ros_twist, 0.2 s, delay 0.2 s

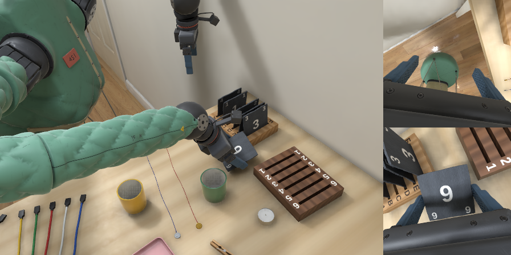R 691 -311 39, 48 33 -81, 45 -89 -10, 93. L 542 21 128, 0 0 -100, 0 -100 0, 110. Camera 708 -929 684, -15 73 -66, 99 12 -10

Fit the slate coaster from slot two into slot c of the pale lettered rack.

right_twist: {linear: {x: 0.045, y: -0.040, z: 0.054}, angular: {x: -0.56, y: 0.12, z: 0.32}}
right_gripper: {position: 0.083}
left_twist: {linear: {x: 0.000, y: 0.000, z: 0.000}, angular: {x: 0.00, y: 0.00, z: 0.00}}
left_gripper: {position: 0.110}
